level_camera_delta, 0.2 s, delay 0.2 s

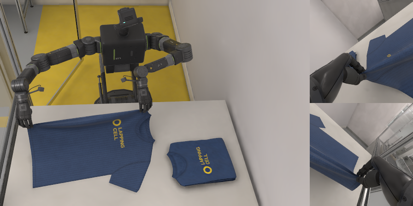R -558 1491 1073, 4 99 -14, 23 -14 -96, 1, tips 15 36 125, 21 52 126, 6 52 126, -13 47 122, -27 49 109. L 37 1490 1214, 4 99 -14, -23 15 96, 1, tips 16 -36 125, 21 -50 126, 4 -52 126, -13 -47 122, -28 -49 109. Base. Camera 2465, 6 76 65, 100 -8 0

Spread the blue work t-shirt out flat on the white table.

R500475503498501499499t504536481i497477489m499489494r500500500l500500500 L502476500497501500499t504463482i498520491m501511494r500500500l500500500 B500500500
